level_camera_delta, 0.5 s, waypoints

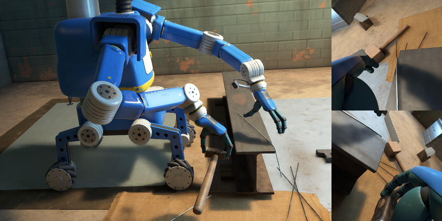R 127 567 1140, -8 100 0, 93 8 -36, 56, tips 14 12 124, 25 78 125, -2 89 126. L 328 544 1280, -17 98 4, -62 -14 77, 96, tips 15 36 107, 21 -130 107, 4 -130 108. Base. Camera 784, -3 33 94, 100 8 0

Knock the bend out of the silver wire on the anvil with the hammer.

R486499502500501501485t504537491i495481496m505484497 L500495503500496499500t500500500i501501500m500500500 B500500500
